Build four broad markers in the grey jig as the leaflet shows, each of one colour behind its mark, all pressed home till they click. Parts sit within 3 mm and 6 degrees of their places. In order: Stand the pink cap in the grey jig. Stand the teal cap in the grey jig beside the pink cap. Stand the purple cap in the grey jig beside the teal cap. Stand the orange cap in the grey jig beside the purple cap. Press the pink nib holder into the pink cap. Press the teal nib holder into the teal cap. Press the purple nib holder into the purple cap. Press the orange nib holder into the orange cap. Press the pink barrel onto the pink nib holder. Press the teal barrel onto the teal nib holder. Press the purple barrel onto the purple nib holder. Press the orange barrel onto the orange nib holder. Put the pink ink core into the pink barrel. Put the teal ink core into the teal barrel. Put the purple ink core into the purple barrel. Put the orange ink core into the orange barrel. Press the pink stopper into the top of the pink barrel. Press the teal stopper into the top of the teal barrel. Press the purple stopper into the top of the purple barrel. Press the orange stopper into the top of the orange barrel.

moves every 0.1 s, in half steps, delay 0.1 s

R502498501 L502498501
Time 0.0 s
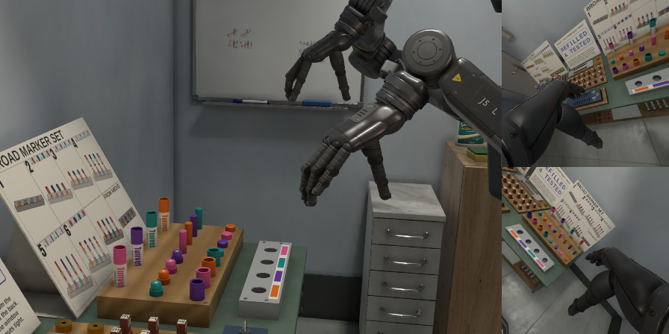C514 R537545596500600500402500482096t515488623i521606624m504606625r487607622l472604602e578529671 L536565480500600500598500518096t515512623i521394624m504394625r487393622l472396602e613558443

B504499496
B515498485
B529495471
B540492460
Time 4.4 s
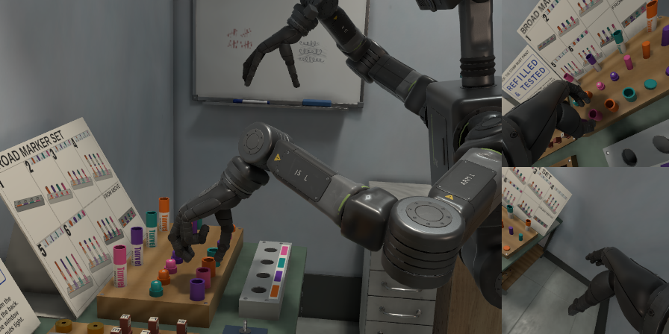C514 R513545649500600500400500507096t515488623i521606624m504606625r487607622l472604602e581535701 L482604515500600500599500486037t515479624i524428625m506427625r490460566l478461559e558573454

hold
Lt500501500i500499500
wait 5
R503496499 L504496500
hold
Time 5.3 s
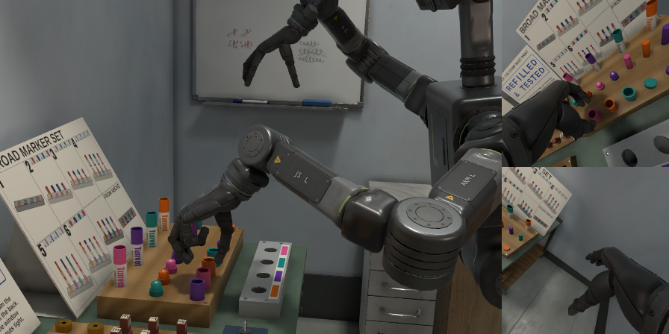C514 R513545649500600500400500507096t515488623i521606624m504606625r487607622l472604602e580535701 L482604515500600500599500486037t515479624i524427625m507427625r490460566l478461559e558573454

R504496500
hold
hold
hold
L501508498t500499500i500501500
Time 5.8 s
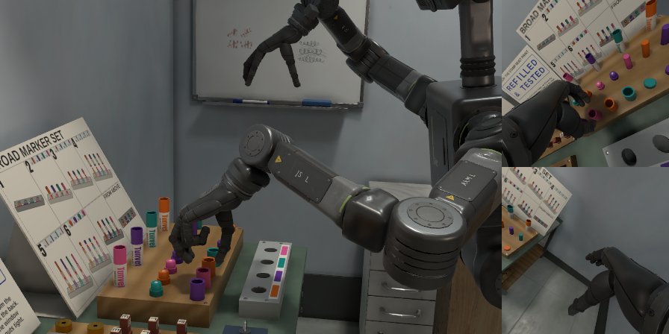C514 R514545649500600500400500507096t515488623i521606624m504606625r487607622l472604602e581535701 L482604515500600500599500486037t515479624i524427625m507427625r490460566l478461559e559573454

L501520498t500493499i500503499m499502499r500500499l501499499
L501526498t500497500i500501500m500501500r500501500l501500500
L501524498t500501500r500500501
L503518499m500500501r500500501l500500501
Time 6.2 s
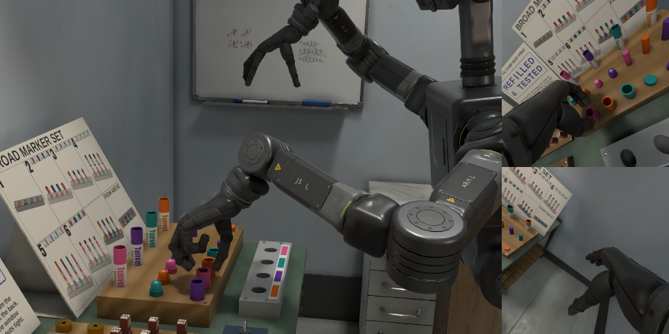C514 R514545649500600500400500507096t515488623i521606624m504606625r487607622l472604602e581535701 L482608515500600500599500486031t515475624i524429625m506428624r490460566l479461559e559574454

L503512499t500499500i500502500m500501500
L502504501t500496500i500505500m500504500
Lm500505500
Lt500496500i500505500
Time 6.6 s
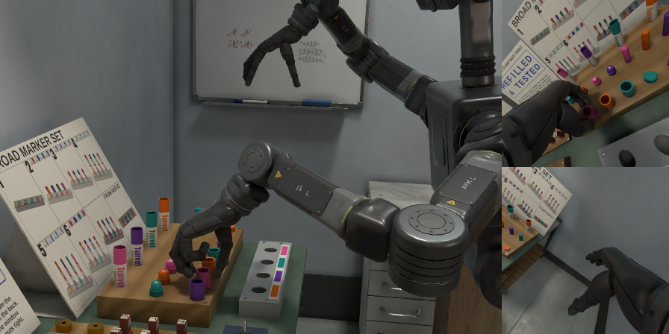C514 R514545649500600500400500507096t515488623i521606624m504606625r487607622l472604602e581535701 L482611514500600500599500486029t515475624i524431625m507430625r490460566l479461560e560575454

Lt500497500i500505500m500504500
Lt500497500i500505500m500505500
Lt500497500i500505500
Lt500497500i500503500m500505500
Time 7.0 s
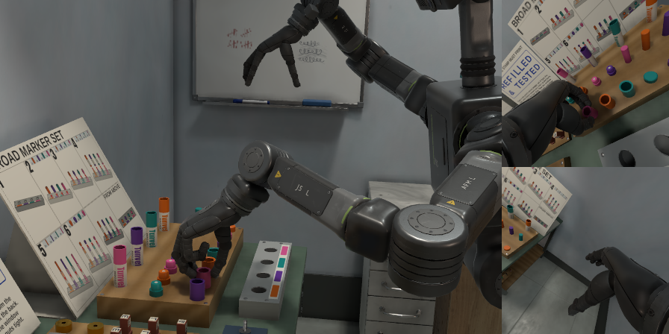C514 R514545649500600500400500507096t515488623i521606624m504606625r487607622l472604602e581535701 L482611514500600500599500486020t515472624i524437626m506436625r490460566l479461560e560576454

Lt499500500i500501500m499500500
Lt500494499i499503499m500502499r500500499l500500499
L502490501t501488497i499506498m500504498r500500497l501500497
L502474501t502484495i499508497m500507497
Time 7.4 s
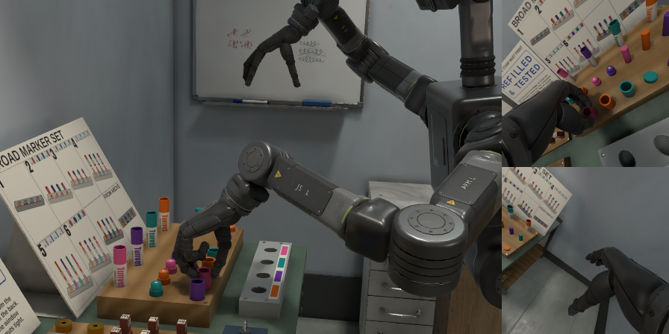C514 R514545649500600500400500507096t515488623i521606624m504606625r487607622l472604602e581535701 L482610515500600500599500486019t515471624i524438626m506437625r490460566l478461559e560576454

L504450506r500500497
L510430516t502485495i498509497m499508497r500500497l501500497
L523424537
L539432562t502486496r500500497
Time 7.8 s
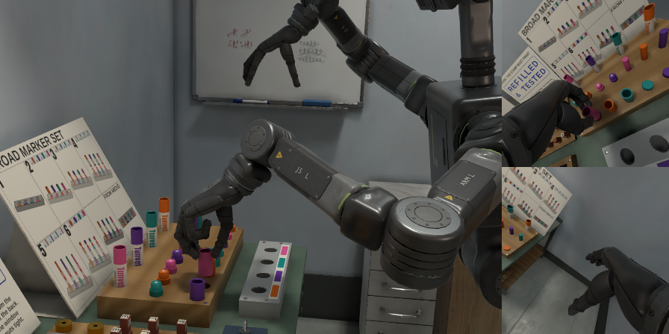C514 R514545649500600500400500507096t515488623i521606624m504606625r487607622l472604602e581535701 L483600517499600500599500487017t515470624i524438625m506438625r490460562l479461556e558573455

L552452584r500500497l500500498
L558474593e455496541
L560492599t501485496r500499497l500499498e451502548
L560504599e450508556
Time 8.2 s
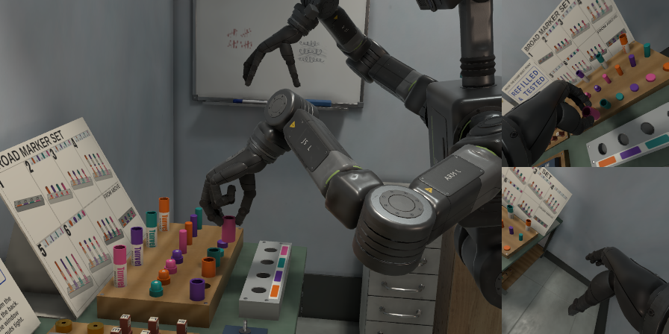C514 R514545649500600500400500507096t515488623i521606624m504606625r487607622l472604602e581535701 L494592534499600500599501486017t516470624i524438625m506438625r490460559l479461553e550571461

L560516599e448516564
L559526596m500506498r500499499l500499499
L555536590
L550540578
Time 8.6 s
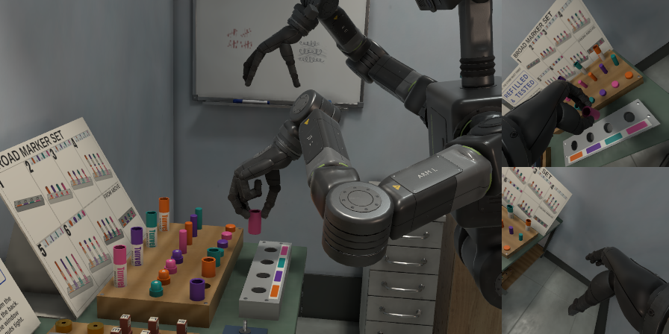C514 R514545649500600500400500507096t515488623i521606624m504606625r487607622l472604602e580535701 L506596553499600500599501487017t515470624i524439625m506438625r490459557l479459552e540574474

L538542560r499499499l500499499
L527542541
L516536523
L507526508
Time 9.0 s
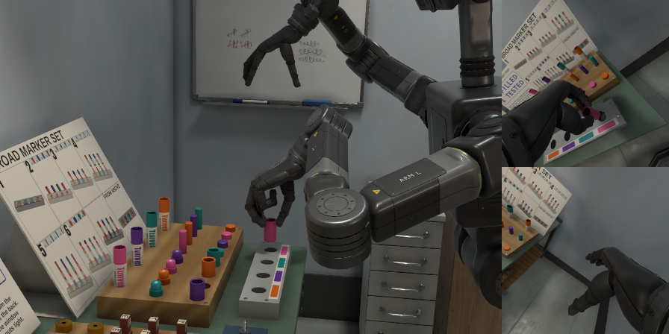C514 R514545649500600500400500507096t515488623i521606624m504606625r487607622l472604602e580535701 L513605565500600499599500487017t515470624i524439625m506438625r490458556l478458551e535580485

L503516499
hold
L501500498
hold
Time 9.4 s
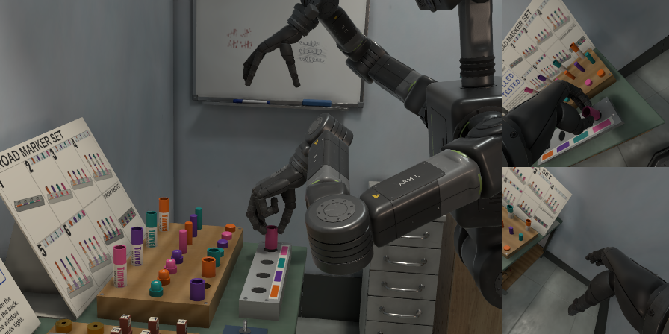C514 R514545649500600500400500507096t515488623i521606624m504606625r487607622l472604602e580535701 L513608565500600500599500486017t515470624i524439625m506438625r490458556l478458551e536583486

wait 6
L502498496
hold
hold
Lt500485496r500499499
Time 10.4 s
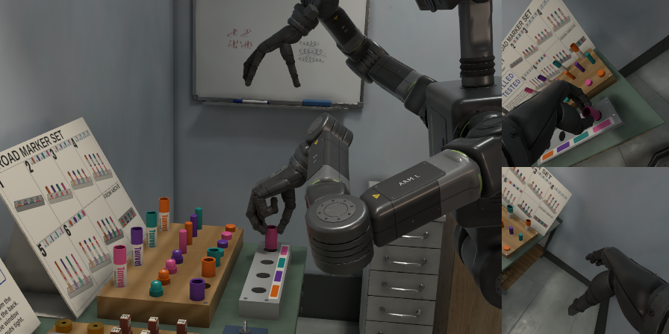C514 R514545649500600500400500507096t515488623i521606624m504606625r487607622l472604602e581535701 L513608565500600500599500486017t515470624i524439625m506438625r490458556l478458551e536583486

hold
hold
hold
L503502499
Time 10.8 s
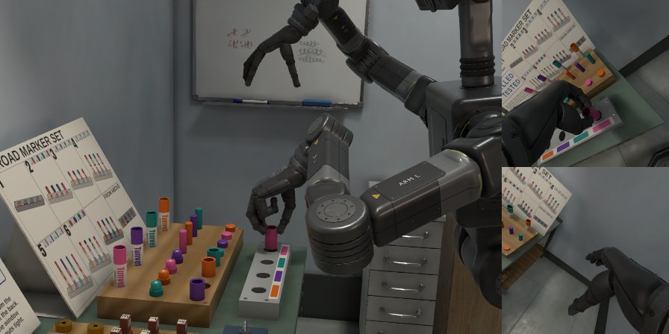C514 R514545649500600500400500507096t515488623i521606624m504606625r487607622l472604602e581535701 L513608565500600500599500486017t514470624i524439625m506438625r490457556l478458551e536583486

L502504501499500502500
L502508501
L503508499
L501510498
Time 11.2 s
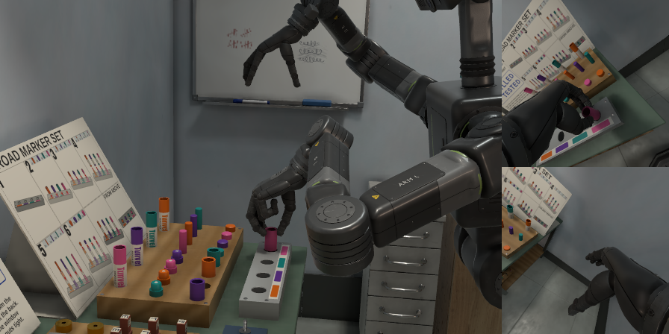C514 R514545649500600500400500507096t515488623i521606624m504606625r487607622l472604602e581535701 L513610566499600499599501486017t514470624i524439625m506438625r490457556l478458551e536583486

L501510498
L501510498
L503510499
L503510499
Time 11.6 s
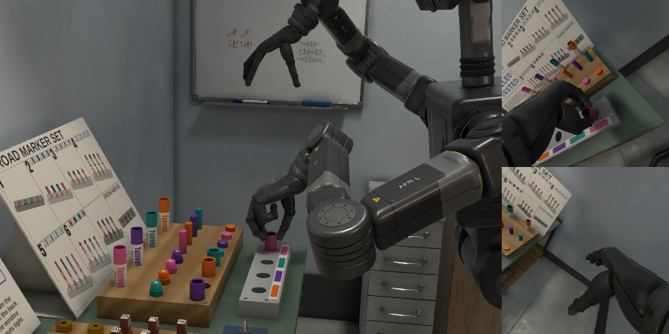C514 R514545649500600500400500507096t515488623i521606624m504606625r487607622l472604602e581535701 L513612566499600499599501486017t514470624i524439625m506438625r490457556l478458551e537584486

L501510498t502485495i499508498m500507497
L501510498
L501510498e502498496
L502510496
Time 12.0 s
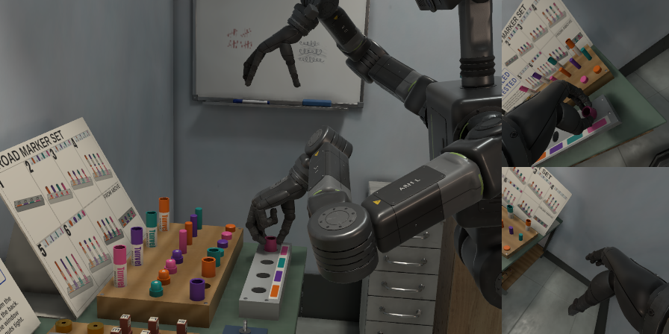C514 R514545649500600500400500507096t515488623i521606624m504606625r487607622l472604602e581535701 L513614566499600499599501486017t514470624i524439626m506438625r490457556l478458551e537586486

L502508496
L503508499
L503510499
L503512499
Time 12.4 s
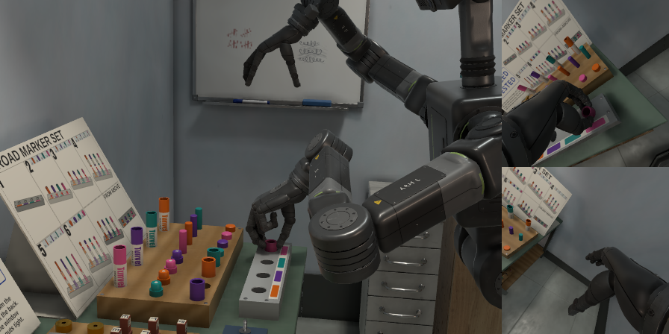C514 R514545649500600500400500507096t515488623i521606624m504606625r487607622l472604602e581535701 L513616566499600499599501486016t514470624i524439625m506438625r490457556l478458551e538586485

L501498498500500500500
Lt503485496
hold
hold
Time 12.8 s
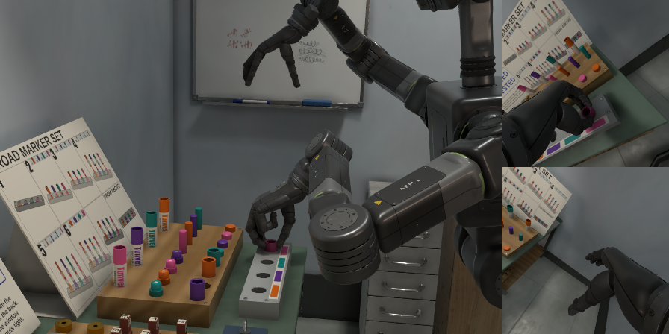C514 R513545649500600500400500507096t515488623i521606624m504606625r487607622l472604602e580535701 L513616566499600499599501486017t514470624i524439625m506438625r490457556l478458551e538586485

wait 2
Lt502487497i499507498m500506498
Lt501494499i499503499m500503499
Lt500501500i500499500m500499500
L503496499
L503484499t500502500i500498500m500498500
L500468496t500502500i500498500m500498500
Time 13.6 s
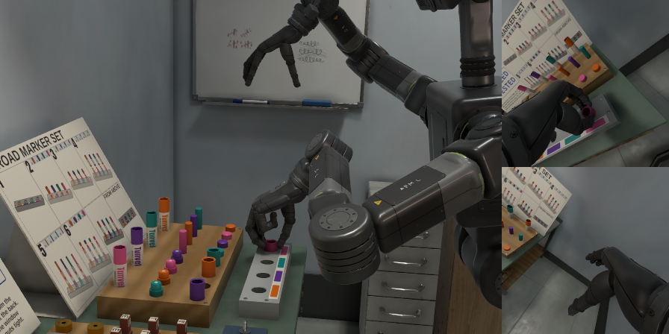C514 R514545649500600500400500507096t515488623i521606624m504606625r487607622l472604602e581535701 L513616566499600499599501486020t514472624i524438626m506437625r490457556l478458551e538586485

L484456482t500504500i500495500m500495500r500500501
L465452462t500505500i500493500m500494500r500501502l500501501
L446452442501498498500t501503500r500502506l501502505
L434456429r500501504l500502504
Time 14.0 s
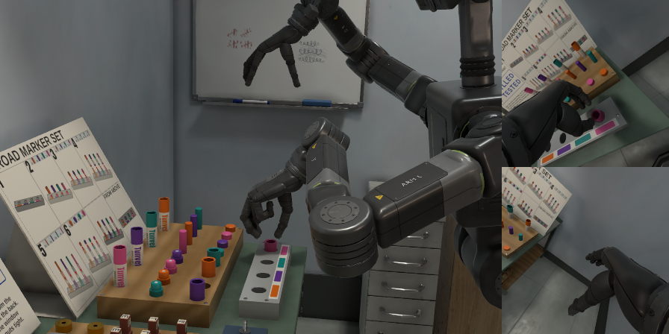C514 R514545649500600500400500507096t515488623i521606624m504606625r487607622l472604602e581535701 L509609562499600499599501486028t514476624i524433626m506432625r490458557l478458551e537582482

L426466422r500501503l501502504
L424478421r500502503l500501504e530474445
L430498428502500501500r500502504
L442516440l500499503
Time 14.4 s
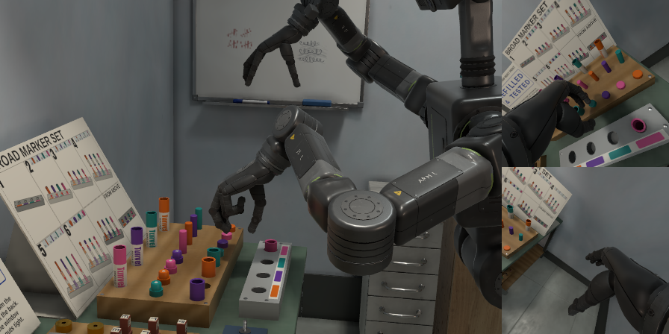C514 R514545649500600500400500507096t515488623i521606624m504606625r487607622l472604602e581535701 L495602548500600499599500487032t515477624i524430626m506430625r490460561l479461556e542576472

L464534459r500500502l501500502
L480538477500500500500r500499501
L493532490r500499501
L499522497r500499501
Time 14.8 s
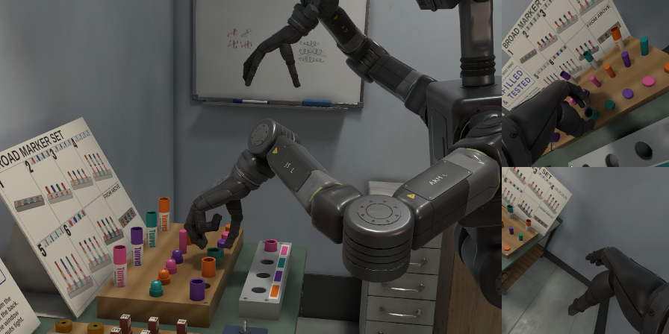C514 R514545649500600500400500507096t515488623i521606624m504606625r487607622l472604602e581535702 L486608539500600500599500487032t515477624i524430626m506430625r490461565l479461559e546577467

L503510499
hold
hold
Lt500498500i500504499m501502500
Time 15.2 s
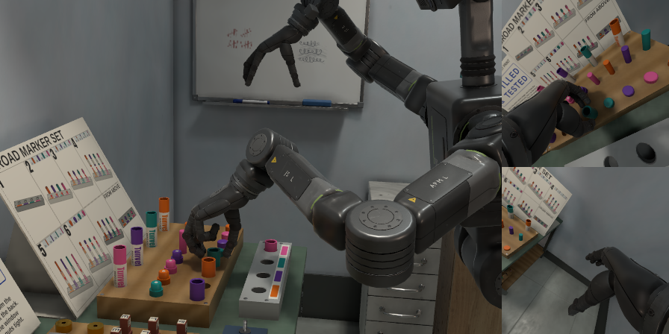C514 R514545649500600500400500507096t515488623i521606624m504606625r487607622l472604602e581535702 L485611538500600500599500487032t515477624i524430626m506430625r490460566l479461560e547578467

Lt500496500i500506499m501504500
L502498501500502500500t500496500i500506500m500504500
Lt500496500m500505500
Lt500497500i500504500m500505500
Lt500497500i500505500m500505500
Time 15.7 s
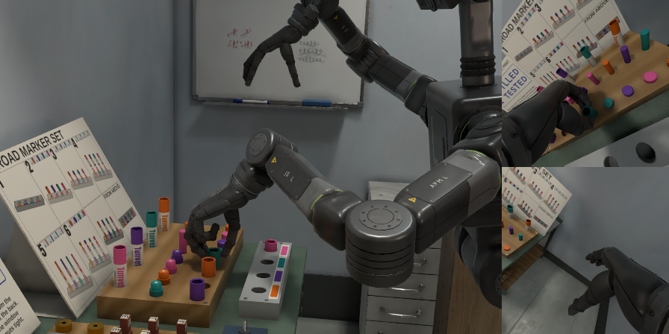C514 R514545649500600500400500507096t515488623i521606624m504606625r487607622l472604602e581535701 L485611539500600500599500486023t515473624i524436625m506434625r490460566l479461560e547578467

Lt500499500i500505500m500505500
Li499500500m500501500
Lt500493498i499502499m500502499r500500499l500500499
L503490499t501486496i499504498m500504497r500500497l500500497
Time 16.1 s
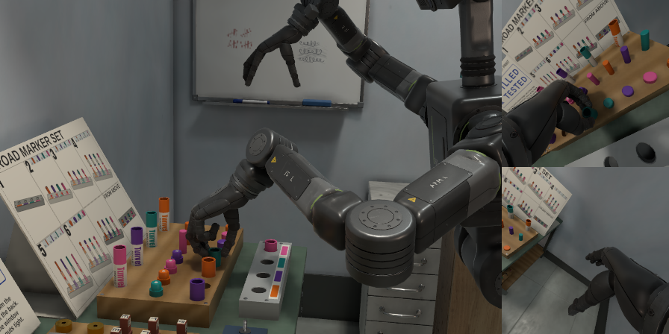C514 R514545649500600500400500507096t515488623i521606624m504606625r487607622l472604602e581535701 L485611539500600500599500486019t515473625i524439626m506438626r490460566l479461560e547578467

L503474499t501484496i499507498m499507497l501500497
L508458502r500500497
L519450507i499508497m499508497r500500497l501499497
L543456518t501486496m500508497
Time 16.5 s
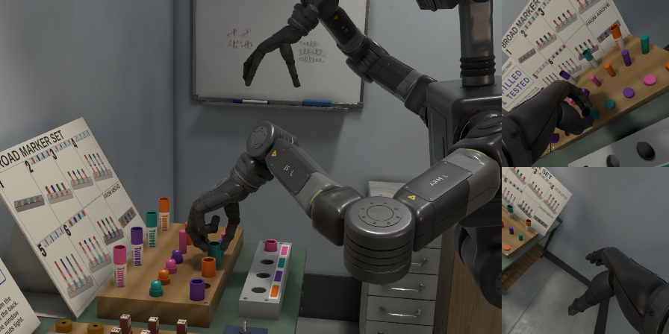C514 R514545649500600500400500507096t515488623i521606624m504606625r487607622l472604602e581535701 L486606539500600500599500486017t515470624i524438625m506437625r490460563l479461557e546577467

L571472528r500500497
L589494537i498507498r500500497l500500498e496500505
L591510538e494506508
L576520531500500500500r500499497l500500498
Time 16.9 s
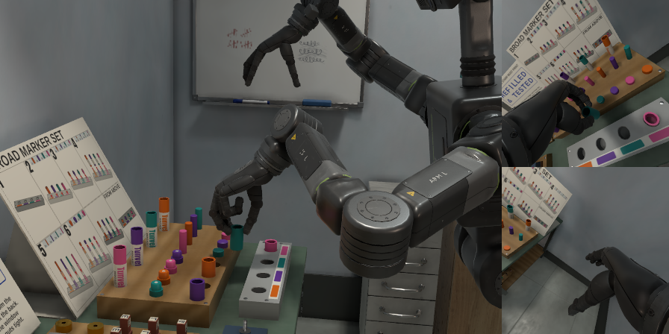C514 R514545649500600500400500507096t515488623i521606624m504606625r487607622l472604602e581535701 L498601544500600500599500486017t515470624i524439625m506438625r490460560l479460554e545575467

L555528523
L535528514
L517524506r499499499l500499499
L506516501
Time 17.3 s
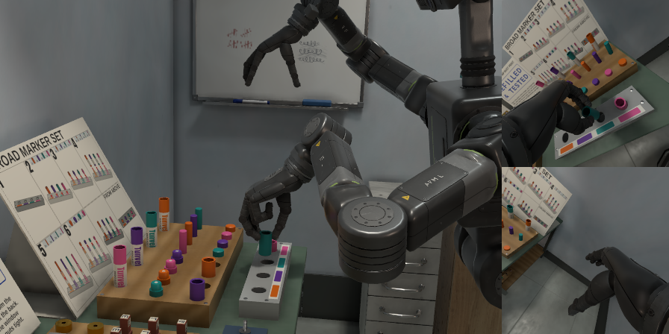C514 R514545649500600500400500507096t515488623i521606624m504606625r487607622l472604602e581535701 L510606549500600500599500486017t515470624i523439625m506438625r491459557l479460552e545579469

hold
L501500498r500498499l500499499
hold
hold
L503498499
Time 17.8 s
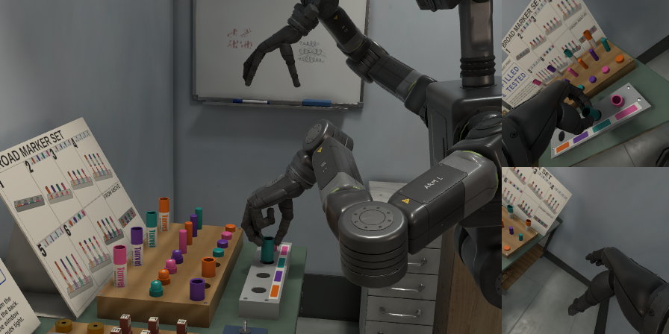C514 R514545649500600500400500507096t515488623i521606624m504606625r487607622l472604602e581535701 L511608549500600500599500486017t515470624i523439625m506438625r490457556l478458551e545580469

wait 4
L502500501
L502504501
L502508501
L501510498
L501510498
